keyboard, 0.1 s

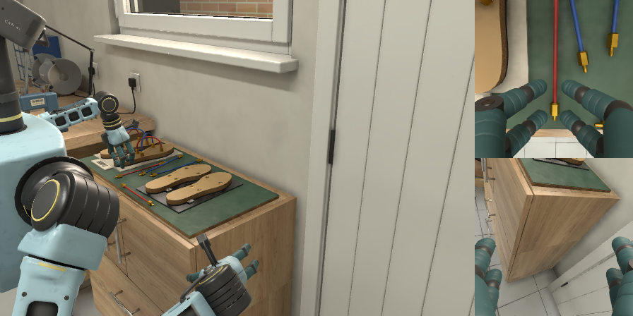R -35 528 693, -4 48 88, 89 -38 25, 112, tips 19 -66 131, 19 66 131, -19 66 131, -19 -66 131. L -398 533 1309, 13 98 11, 67 -1 -74, 14, tips 19 15 131, 19 -15 131, -19 -15 131, -19 15 131. Base. Camera 599, 0 37 93, 100 1 0

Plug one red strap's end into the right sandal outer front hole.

R> d1 w1 L> d2 f9 w1 k1 j2 x1
